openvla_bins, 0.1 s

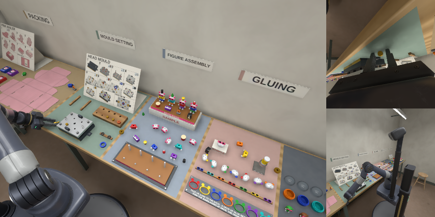R -686 89 1159, 59 20 78, -54 -63 57, 31. Base. Camera 1736, 0 -67 -74

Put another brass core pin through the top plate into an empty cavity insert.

128 128 128 128 128 128 0 128 128 128
